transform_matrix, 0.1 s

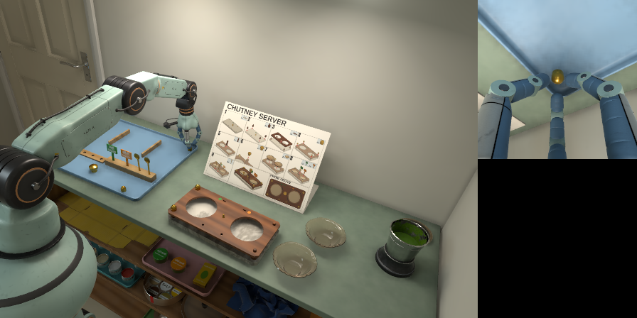R 707 48 42, 7 -4 -100, 88 47 4, 24, tips 0 -20 147, 17 10 147, -17 10 147. Base. Camera -315 -695 831, 74 36 -56, 48 -87 7
matrix: -0.469 0.880 0.068 0.707 0.881 0.472 -0.038 0.048 -0.066 0.042 -0.997 0.042; gripper: 0.024; thumb: 0.000 -0.020 0.147; index: 0.017 0.010 0.147; middle: -0.017 0.010 0.147
base: 0.000 0.000 0.000

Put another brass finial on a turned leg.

matrix: -0.469 0.880 0.068 0.709 0.881 0.472 -0.038 0.048 -0.066 0.042 -0.997 0.032; middle: -0.018 0.010 0.147
